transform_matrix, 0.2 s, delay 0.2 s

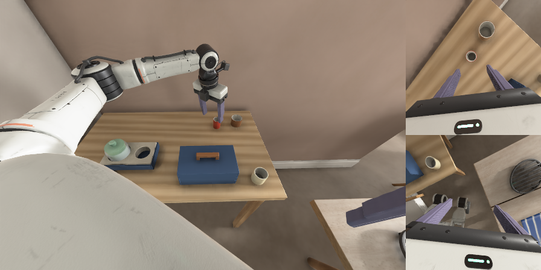R 330 -230 217, 0 0 -100, 0 -100 0, 128. L 583 262 105, 19 -3 -98, -15 -99 0, 80. Base. Head 31 46. Camera 138 42 496, 59 36 -73, 52 -85 0
right matrix: 1.000 0.000 0.001 0.330 0.000 -1.000 0.000 -0.230 0.001 0.000 -1.000 0.217; gripper: 0.128
left matrix: 0.970 -0.148 0.195 0.583 -0.145 -0.989 -0.031 0.262 0.197 0.002 -0.980 0.105; gripper: 0.080
base: 0.000 0.000 0.000
head: 0.549 0.811

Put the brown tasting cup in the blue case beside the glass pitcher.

right matrix: 1.000 0.000 0.000 0.330 0.000 -1.000 0.002 -0.230 0.000 -0.002 -1.000 0.217
left matrix: 0.952 -0.180 0.247 0.663 -0.174 -0.984 -0.045 0.206 0.251 0.000 -0.968 0.086
